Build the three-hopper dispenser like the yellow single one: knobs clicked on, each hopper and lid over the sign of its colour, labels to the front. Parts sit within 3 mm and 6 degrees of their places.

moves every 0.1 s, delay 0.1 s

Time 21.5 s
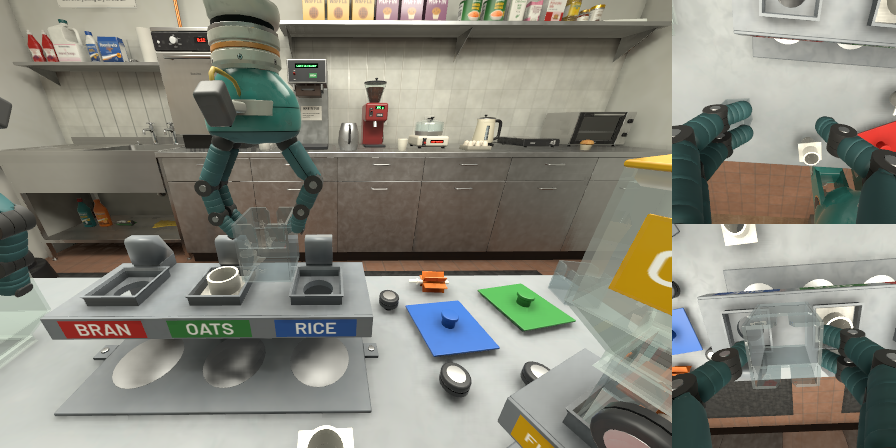C522 R474526313500600500400500500053t500465645i512535647m488535647e544464284 L428527286499600500600501503053t500536646i512465646m488465647e369459242 E500523

R469504508501499501500
R478504506
R489503504
hold
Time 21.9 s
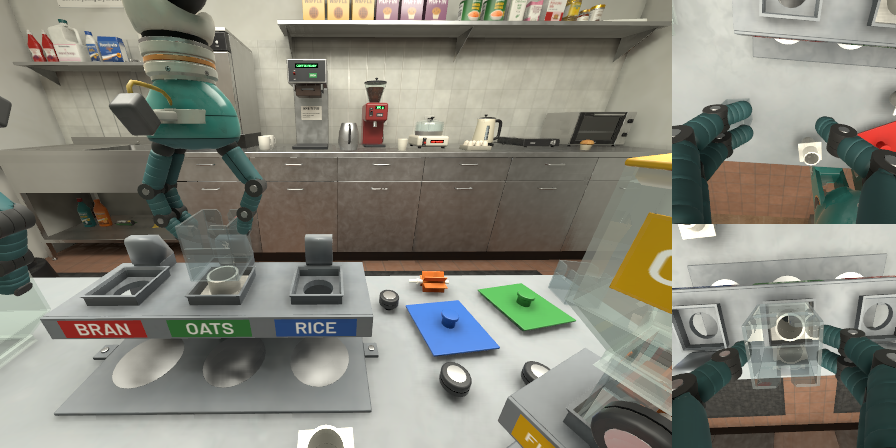C522 R460528315499600500400499499053t500465645i512535647m488535647e526467279 L428527286500600500600500503053t500536646i512465646m488465647e368459242 E500523

hold
hold
R500500500
R500501500
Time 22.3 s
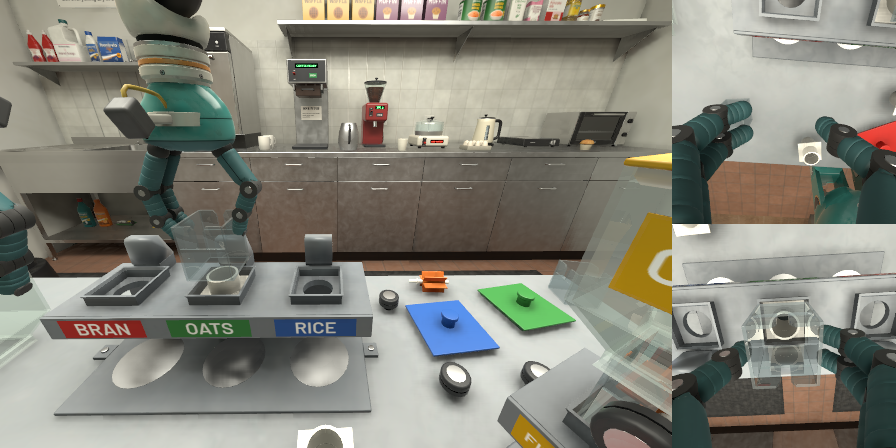C522 R459528316499600500400499499053t500465645i512535647m488535647e525467279 L428527286500600500600500503053t500536646i512465646m488465647e368459242 E500523

R500505502
R500510504499500500500
R499513503
R499514501
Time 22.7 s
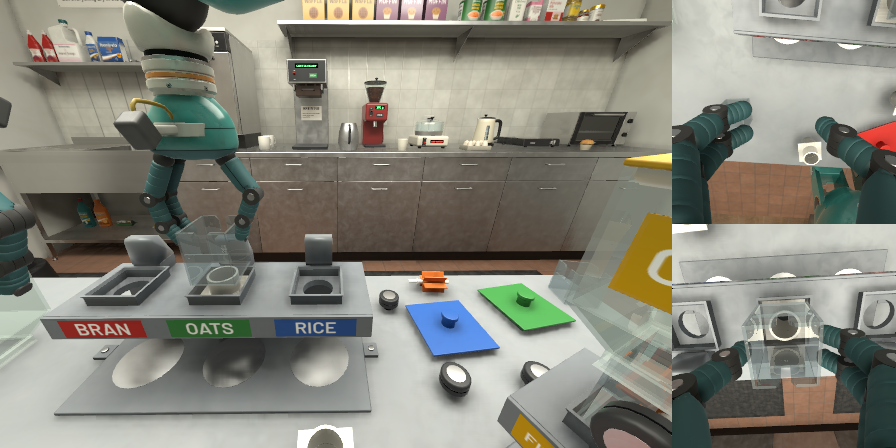C522 R459531317499600499400499499053t500465645i512535647m488535647e524469278 L428527286500600500600500503053t500536646i512465646m488465647e368459242 E500523

R500512500
R500510499
R500506500
R500504500
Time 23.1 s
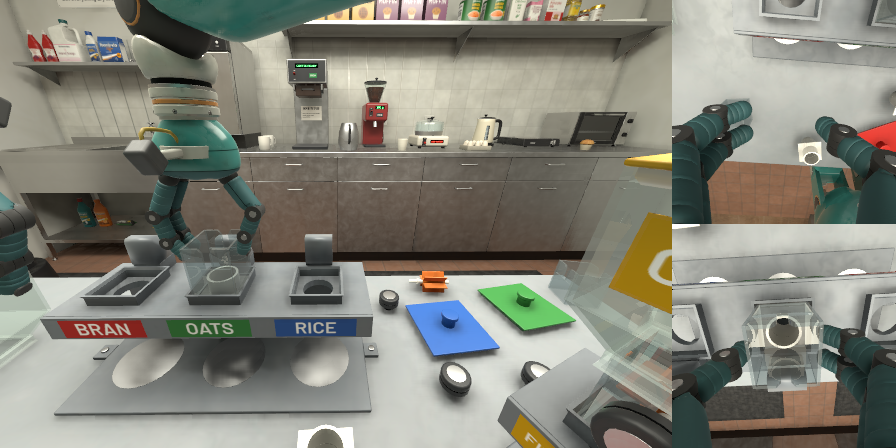C522 R459536317499600499400499499053t500465645i512535647m488535647e523472278 L428527286500600500600500503053t500536646i512465646m488465647e368459242 E500523

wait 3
Rt500508499i500493499m500493499
R500501500t500501500i500499500m500499500
R500499500t500499500i500502500m500502500
R500496500t500498500i500503500m500503500
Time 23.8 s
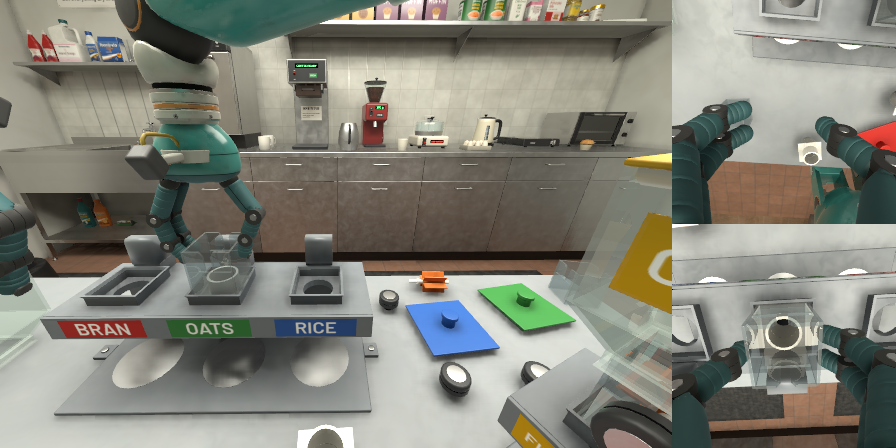C522 R459537317499600500400499499054t500464645i512535647m488535647e523472278 L428527286500600500600500503053t500536646i512465646m488465647e368459242 E500523

R500492500t500497500i500504500m500504500
R500487500t500495500i500505500m500504500 L502501500
R500480500i500503500 L513506499
R504476501t500505500i500495500m500495500e506483503 L527512497
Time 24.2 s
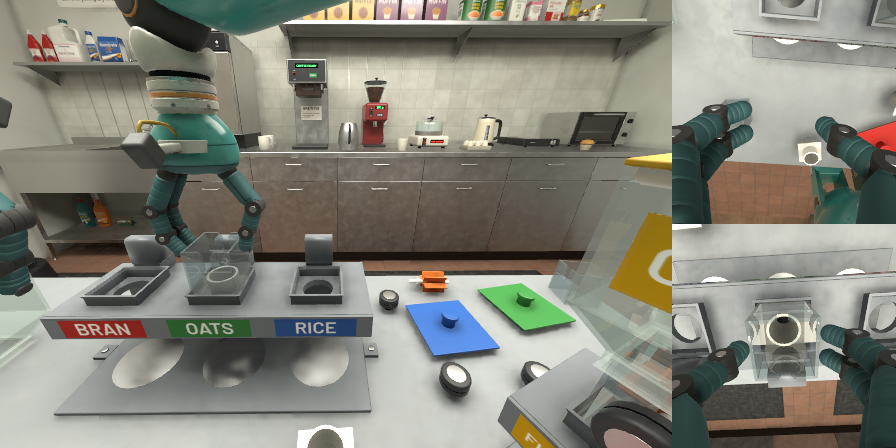C522 R459533317499600500400499499062t500461645i512539647m488539647e523471278 L428527286500600500600500503053t500536646i512465646m488465647e369459243 E500523

R521483504500500502500t500512500i500488500m500488500e530486512 L540519496
R541493507500500503500t500512500i500488500m500488500e553493518 L550523495
R554499508500500503500t500512500i500488500m500488500e564498516 L556524494500499499500
R559502507500500503500t500512500i500488500m500488500e565500511 L557525494
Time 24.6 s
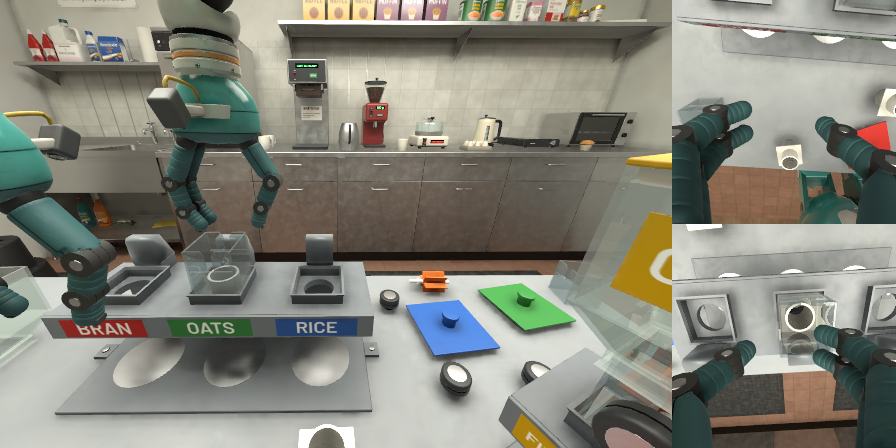C522 R468526318497600500400497499045t500469646i512531647m488531647e536465282 L444535285499600500600501503053t500536646i512465646m488465647e377466256 E500523

R559504506t500512500i500488500m500488500e563502505 L557524494
R559505505499499502500t500502499i500498499m500498499e559503500 L556523493
R559506504499499502500t500507497i500494498m500494498e557503496 L556524494
R559505504500500502500t500501500i500499500m500499500e554502492 L555523495
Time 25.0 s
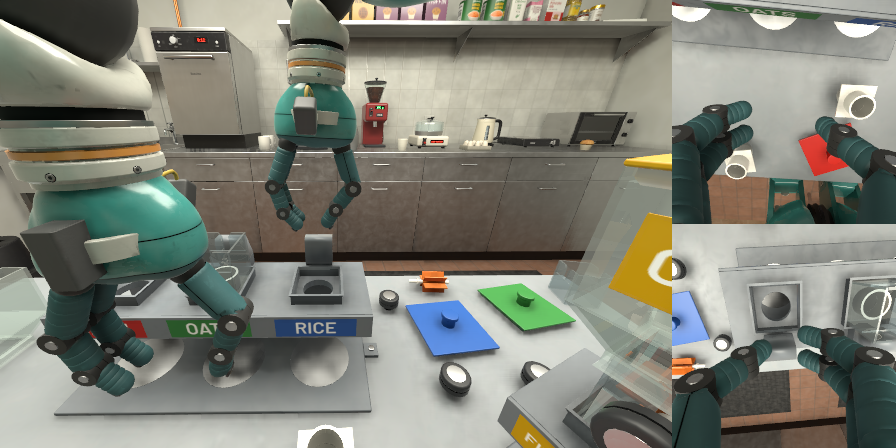C522 R493528321493600500400493498021t500481645i512519647m488519647e564466285 L469546282500600499600500504053t500536646i512465646m488465647e396477273 E500523

R559506503t500507499i500494499m500494499e551503488 L548521494
R559506501499500502500t500511497i500491498m500491498e549503484 L540518495
R558507500t500514494i500489496m500489496e547503481 L530516496
R558507499500499502500t500497501i500502501m500502501e545502479 L521513498
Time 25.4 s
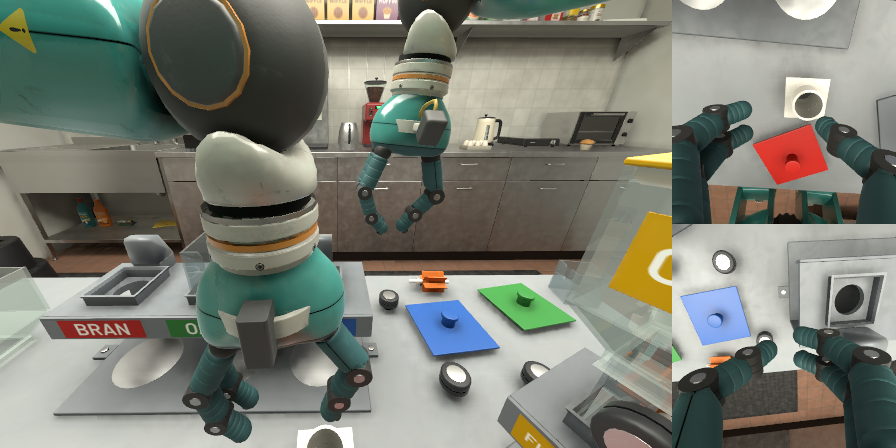C522 R519530323489599500401489498009t500488643i512514645m488514645e587467280 L490555279500600500600500504053t500536646i512465646m488465647e417486281 E500523

R558507496t500492504i500504503m500505503 L511507499
R558505494500500501500m500505503
R557505489500500502500t500496502
R556506484
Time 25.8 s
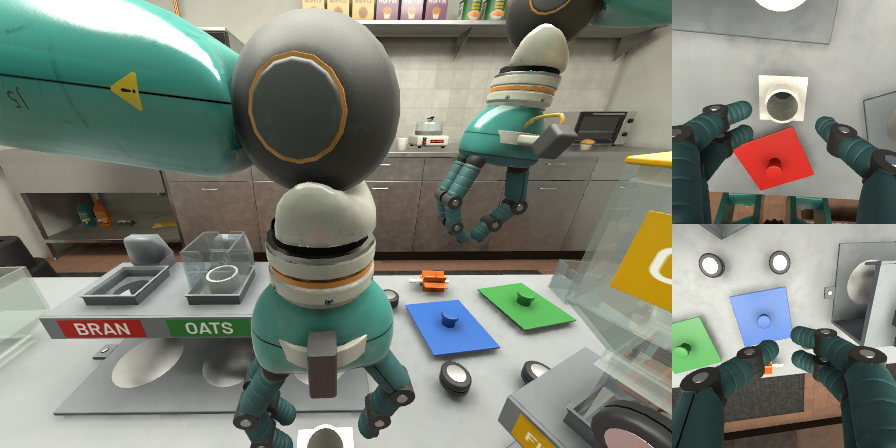C522 R545533321487599500401487498011t500486645i512514647m488514646e607468269 L496558279500600500600500504053t500536646i512465646m488465647e422489282 E500523

R555506480499500502500
R553506476e532491461
R551506471500500501500
R549505468500500502500
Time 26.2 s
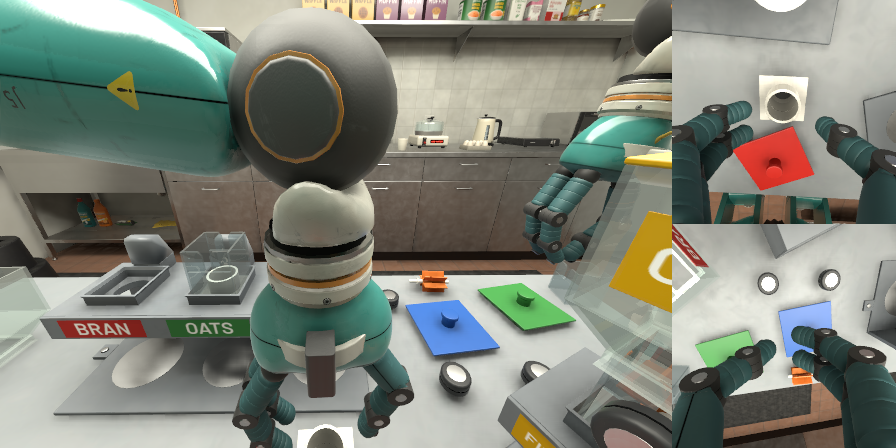C522 R569536313484599500401484498013t500485645i512514647m488515647e622466253 L496558279500600500600500504053t500536646i512465646m488465647e422489282 E500523

R547507465
R546507465500499502500
R545508464
R545509463500500502500
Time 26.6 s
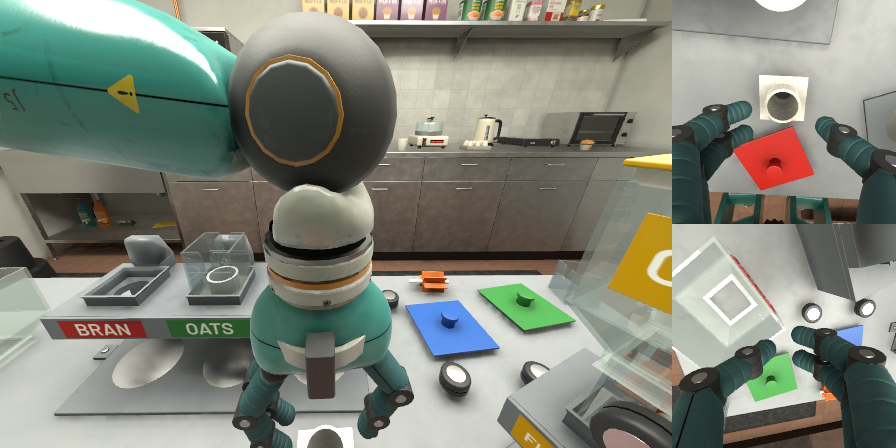C522 R590539298481598500402481497013t500485645i512514647m488515647e633461233 L496558279500600500600500504053t500536646i512465646m488465647e422489282 E500523

R544511463
R543513462499500502500
R541516462
R538520461500500502500
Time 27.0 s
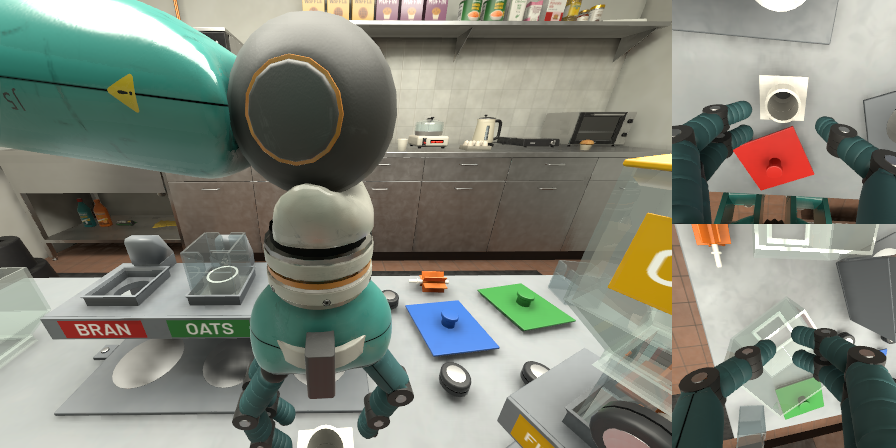C522 R610544282478598500402478497013t500485645i512514647m488515647e636454215 L496558279500600500600500504053t500536646i512465646m488465647e422489282 E500523

R532526461500499502500
R527530462500499502500
R520530467
R513527473500500501500
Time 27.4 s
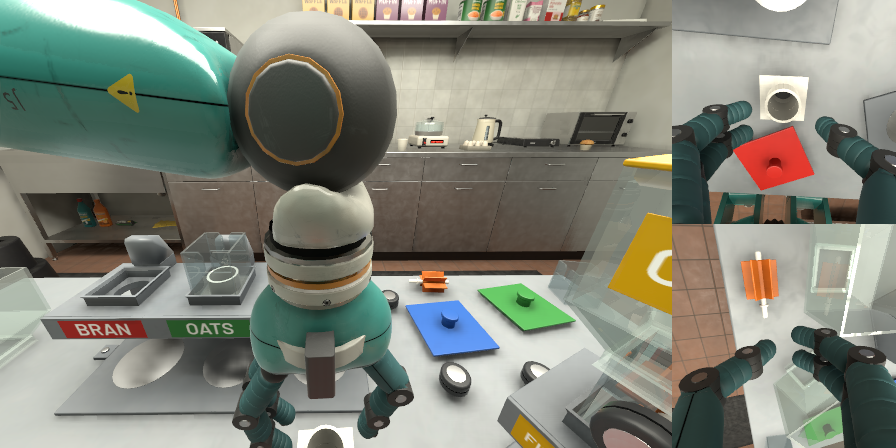C522 R624555265475597500403475496013t500485645i512514647m488515647e636450207 L496558279500600500600500504053t500536646i512465646m488465647e422489282 E500523

R508523480
R506517486500500501500
R503509493
R500503498
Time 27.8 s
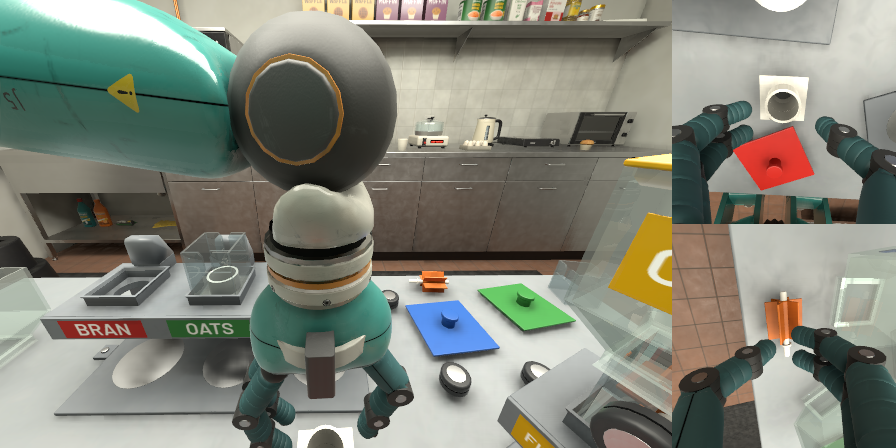C522 R629565256474596500404474496013t500485645i512514647m488515647e636452207 L496558279500600500600500504053t500536646i512465646m488465647e422489282 E500523

hold
R500500500
L500502500
L499509501
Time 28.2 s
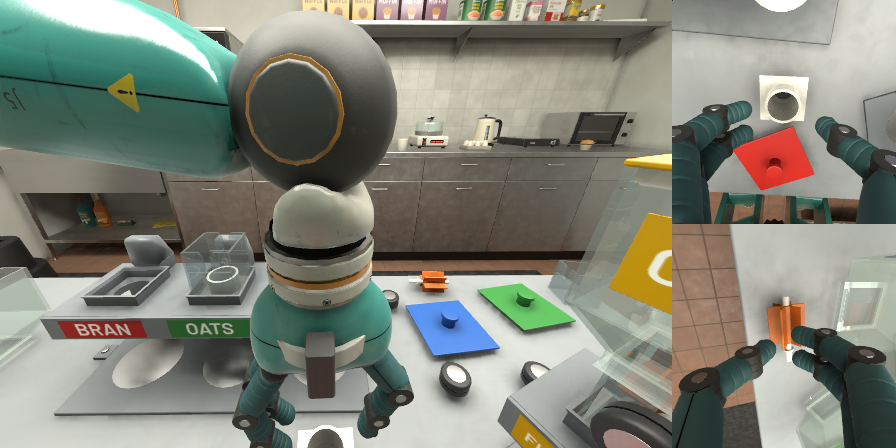C522 R629566255474596500404474496013t500485645i512514647m488515647e636452207 L496558279500600500600500504053t500536646i512465646m488465647e422489282 E500523

L499517501500499500500t500497500i500503500m500503500
L499519501t500495499m500504499
L500517501t500497500m500503500
L500513500t500490500i500510500m500510500
